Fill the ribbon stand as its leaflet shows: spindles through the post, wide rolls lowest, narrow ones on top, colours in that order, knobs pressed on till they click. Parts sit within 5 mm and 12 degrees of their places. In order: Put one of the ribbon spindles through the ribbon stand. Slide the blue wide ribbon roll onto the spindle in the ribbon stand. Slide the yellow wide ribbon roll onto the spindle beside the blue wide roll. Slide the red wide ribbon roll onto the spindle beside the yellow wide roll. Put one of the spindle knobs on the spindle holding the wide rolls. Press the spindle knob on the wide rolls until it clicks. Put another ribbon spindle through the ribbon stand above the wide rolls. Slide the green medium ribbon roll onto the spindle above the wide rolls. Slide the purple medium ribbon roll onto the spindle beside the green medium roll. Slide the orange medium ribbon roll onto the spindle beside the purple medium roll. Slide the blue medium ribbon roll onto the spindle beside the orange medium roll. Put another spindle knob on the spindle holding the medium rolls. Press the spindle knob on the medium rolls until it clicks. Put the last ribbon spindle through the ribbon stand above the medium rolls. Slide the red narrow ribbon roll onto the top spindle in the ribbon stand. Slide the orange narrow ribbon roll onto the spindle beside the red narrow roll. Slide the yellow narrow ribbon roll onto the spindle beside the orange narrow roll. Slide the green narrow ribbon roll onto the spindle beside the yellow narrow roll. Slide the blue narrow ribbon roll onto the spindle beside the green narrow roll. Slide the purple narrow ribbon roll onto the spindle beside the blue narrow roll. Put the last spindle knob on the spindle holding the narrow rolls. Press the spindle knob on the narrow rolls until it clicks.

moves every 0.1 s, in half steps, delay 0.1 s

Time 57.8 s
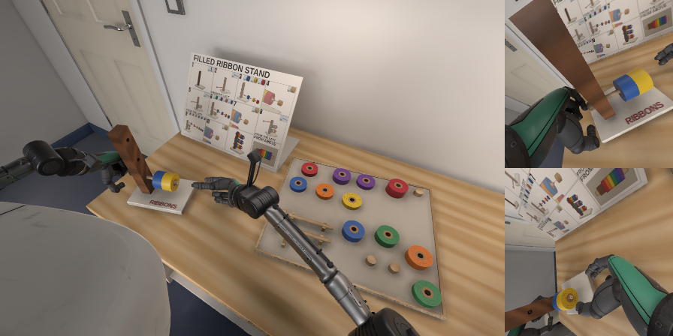C547 R468628364404516523528569567057t515511624i524583625m507583625r490541566l479539559e553618265 L406629368518598496475501403018t516476606i517429607m506457574r490460566l478461559e338578279

R616486500496494464500 Li499500501
R618486502496494464500
R616488502496494466500 Li500500501
R616486502496494466500
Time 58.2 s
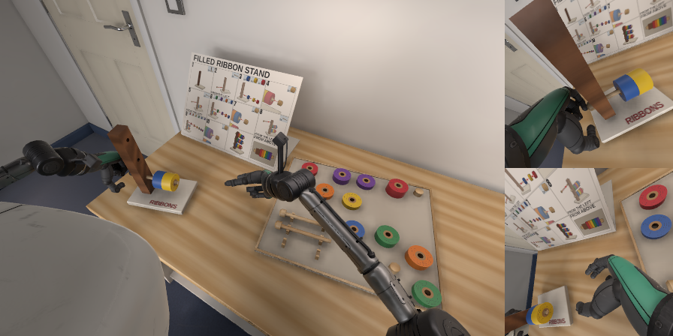C547 R489626363409537520540563566057t515511624i524583625m507583625r490541566l479539559e562610263 L406629368518598496475501403018t516476606i517429608m506457574r490460566l479461559e338577279

R614486501498494464500
R616486502498494464500
R614488499496496466500e528456491 Li500500499
R614486499496496466500
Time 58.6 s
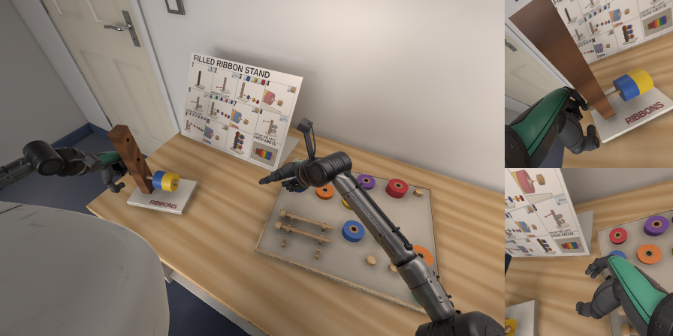C547 R516624363421560515553552567057t515511624i524583625m507583625r490541566l479539559e570599261 L406629368518598496475501403018t516476606i517429608m506457574r490460566l479461559e338577279

R614488499496494464500
R614486501496494464500
R612488501496496466500
R614488499498496466500
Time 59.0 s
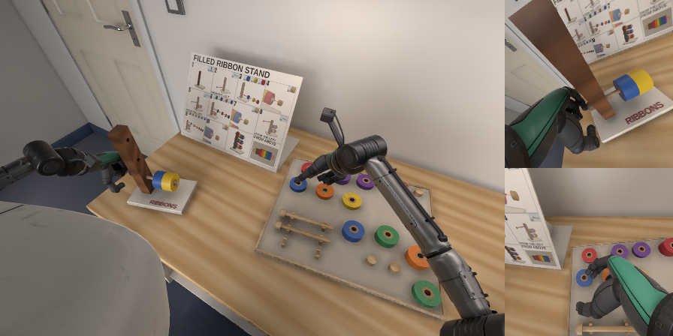C547 R539622363437577510561541568057t515511624i524583625m507583625r490541566l479539559e573593259 L406629368518598496475501403018t516476606i517429607m506457574r490460566l479461559e338577279

R614488499498496464500
R612488499496494464500
R610488501496494464500e508472500
R612488501498496464500
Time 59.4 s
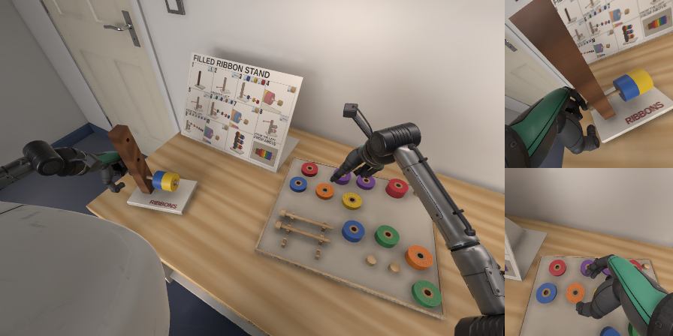C547 R560620362455589506566529569057t515511624i524583625m507583625r490541566l479539559e575590259 L406629368518598496475501403018t516476606i517429607m506457574r490460566l478461559e338577279

R612488499498496464500
R612488499496496466500 Li500500501
R608490499496496466500
R602494501498496466500
